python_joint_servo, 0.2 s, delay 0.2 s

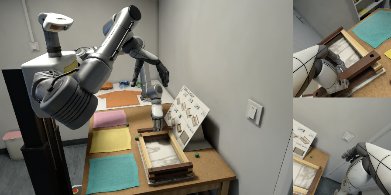R joints 73 78 -28 118 -96 101 -126, 499 -260 515, 0 0 -100, 100 0 0, 104, tips 9 -10 133, 25 112 135, 7 113 135, -11 113 131. L joints 94 44 -133 107 29 5 53, 545 67 106, -4 1 -100, -12 99 2, 21, tips 15 -32 134, 25 -69 135, 7 -69 136, -12 -68 131. Torso joints 783. Base. Camera 465 -1010 771, 3 92 -39, 100 -4 -2
right.servo_j([1.281, 1.366, -0.482, 2.057, -1.675, 1.759, -2.205])
right.gripper.move(0.104)
right.move_thumb(0.009, -0.010, 0.133)
right.move_index(0.025, 0.112, 0.135)
right.move_middle(0.007, 0.113, 0.135)
right.move_ring(-0.011, 0.113, 0.131)
left.servo_j([1.643, 0.776, -2.320, 1.872, 0.510, 0.092, 0.920])
left.gripper.move(0.021)
left.move_thumb(0.015, -0.032, 0.134)
left.move_index(0.025, -0.069, 0.135)
left.move_middle(0.007, -0.069, 0.136)
left.move_ring(-0.012, -0.068, 0.131)
torso.move(0.783)
base.move(0.000, 0.000, 0.000)

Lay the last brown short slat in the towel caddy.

left.servo_j([1.610, 0.768, -2.308, 1.853, 0.505, 0.086, 0.908])
left.gripper.move(0.005)
left.move_thumb(0.016, -0.046, 0.130)
left.move_index(0.024, -0.061, 0.133)
left.move_middle(0.007, -0.065, 0.134)
left.move_ring(-0.012, -0.066, 0.130)
